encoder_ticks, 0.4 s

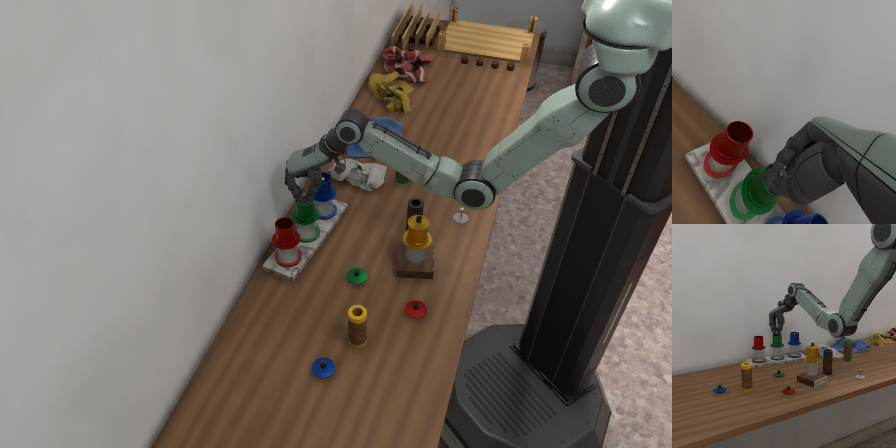R joints 49 27 89 5 -77 -8, 542 -483 1022, 2 -2 -100, 75 -66 3, 3, tips 19 43 149, 30 66 150, 8 65 150, -13 50 71. Torso joints 765. Base. Camera 1110 680 2180, -35 -62 -70, -85 52 -3
2611,2353,3059,2106,1169,1962,3,19,43,149,30,66,150,8,65,150,-13,50,71,765,0,0,2048

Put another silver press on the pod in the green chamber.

2612,2355,3059,2110,1167,1955,3,20,43,149,31,66,150,8,65,150,-13,50,72,765,0,0,2048
